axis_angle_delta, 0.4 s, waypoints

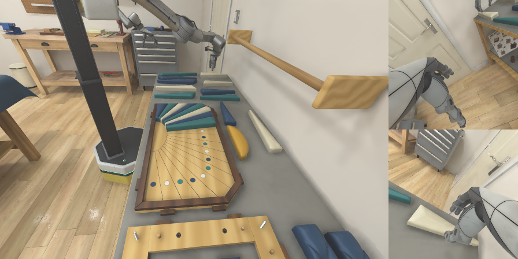R 754 -207 895, 0 0 -100, 56 83 0, 50, tips 13 18 134, 25 84 136, 7 84 135, -12 85 132. L 481 399 974, 0 0 -100, -91 42 0, 104, tips 9 10 133, 25 -112 135, 6 -113 135, -11 -113 131. Base. Camera -171 -1232 1296, 48 63 -61, 82 -58 5

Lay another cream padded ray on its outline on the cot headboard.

right position: 0.0 0.0 -1.8; rotation: -0.09 0.11 0.99 0.4; gripper: 4.8; thumb: 0.0 0.1 0.0; index: 0.0 -0.1 0.0; middle: 0.0 -0.1 0.0; ring: 0.0 -0.3 0.0
left position: 0.0 0.0 0.0
base: 0.0 0.0 0.0
